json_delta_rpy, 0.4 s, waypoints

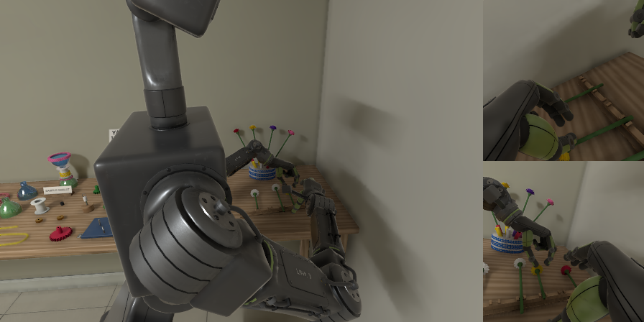R 405 316 116, -11 65 -75, 56 67 49, 96, tips 15 -12 123, 21 106 124, 4 106 125, -13 107 122, -28 104 102. L 441 496 60, 20 -31 -93, -96 13 -25, 16, tips 16 -32 124, 24 -62 125, 6 -62 125, -10 -40 66, -21 -39 59. Base. Camera 63 -461 637, 16 90 -41, 98 -19 -4

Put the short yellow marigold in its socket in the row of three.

{"right": {"position": {"x": -0.1, "y": 0.1, "z": 0.1}}, "left": {"position": {"x": -5.3, "y": -7.8, "z": -32.8}, "rotation": {"roll": 0.0, "pitch": 0.0, "yaw": -0.5}, "grip": 0.14, "thumb": {"thumb_x": 0.0, "thumb_y": -1.6, "thumb_z": 0.0}, "index": {"index_x": -0.5, "index_y": -0.2, "index_z": 0.0}, "middle": {"middle_x": 0.0, "middle_y": 1.4, "middle_z": 0.0}, "ring": {"ring_x": -0.1, "ring_y": 0.0, "ring_z": -0.2}, "little": {"little_x": 0.3, "little_y": 0.0, "little_z": -0.2}}, "base": {"forward": -0.2, "left": -0.1, "turn_left": 0.0}}
